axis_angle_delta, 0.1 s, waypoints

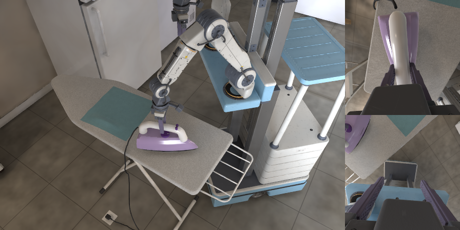R 502 -8 1277, 0 0 -100, 0 -100 0, 80. L 649 283 1030, 0 0 -100, -39 -92 0, 29. Camera 731 1100 2035, -10 -66 -75, -98 19 -3

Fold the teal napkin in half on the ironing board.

right position: -0.1 0.0 0.0
left position: -1.9 0.6 0.4; rotation: 0.00 -0.01 1.00 15.0; gripper: 0.0
